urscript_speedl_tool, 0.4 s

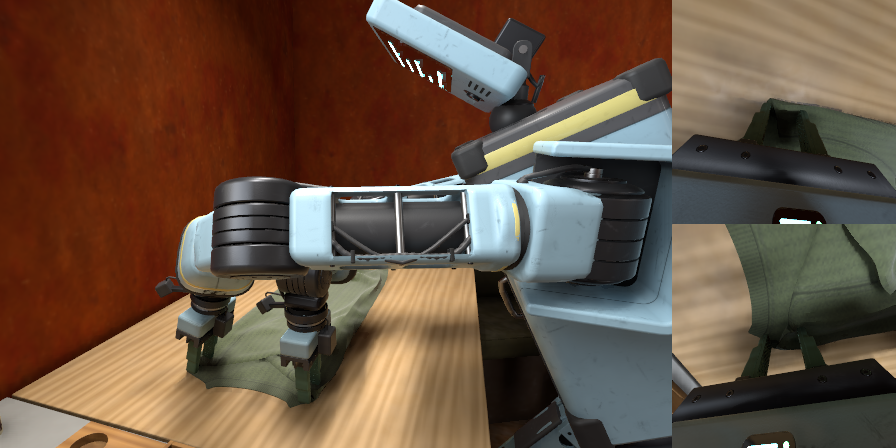R -43 411 585, 2 100 7, 29 -7 95, 38. L -255 410 666, -24 96 14, 30 -7 95, 38. Base. Camera 427, 0 21 98, 100 -1 0

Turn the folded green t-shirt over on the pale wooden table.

speedl(in_tool([0.001, 0.010, 0.003, 0.01, -0.01, 0.02]), a=5) # right
rq_move(197) # right
speedl(in_tool([-0.001, 0.008, 0.002, -0.01, 0.01, 0.01]), a=5) # left
rq_move(191) # left
set_base([0.000, 0.000, 0.000])
